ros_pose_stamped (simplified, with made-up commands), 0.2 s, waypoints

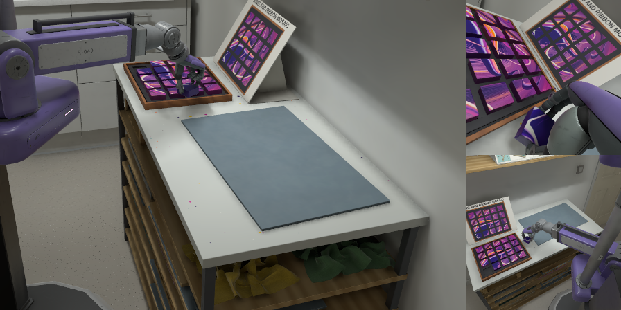R 325 548 85, 1 -1 -100, 42 91 0, 44, tips 14 16 122, 24 75 123, 6 76 123, -8 28 65, -17 31 56. Base. Camera 893 -1068 827, -21 84 -50, 96 27 5
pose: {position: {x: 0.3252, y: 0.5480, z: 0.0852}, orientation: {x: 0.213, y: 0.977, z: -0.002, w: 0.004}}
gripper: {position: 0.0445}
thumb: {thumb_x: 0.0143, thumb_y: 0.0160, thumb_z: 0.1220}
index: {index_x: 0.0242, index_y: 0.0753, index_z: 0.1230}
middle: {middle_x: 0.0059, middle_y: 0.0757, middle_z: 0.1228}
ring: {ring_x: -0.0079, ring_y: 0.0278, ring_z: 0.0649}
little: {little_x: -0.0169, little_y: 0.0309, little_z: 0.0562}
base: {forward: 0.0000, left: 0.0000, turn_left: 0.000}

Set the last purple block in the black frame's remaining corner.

pose: {position: {x: 0.2745, y: 0.5962, z: 0.0853}, orientation: {x: 0.260, y: 0.966, z: 0.002, w: 0.000}}
gripper: {position: 0.0298}
thumb: {thumb_x: 0.0167, thumb_y: 0.0398, thumb_z: 0.1160}
index: {index_x: 0.0228, index_y: 0.0617, index_z: 0.1210}
middle: {middle_x: 0.0055, middle_y: 0.0637, middle_z: 0.1198}
ring: {ring_x: -0.0080, ring_y: 0.0278, ring_z: 0.0639}
little: {little_x: -0.0165, little_y: 0.0311, little_z: 0.0567}
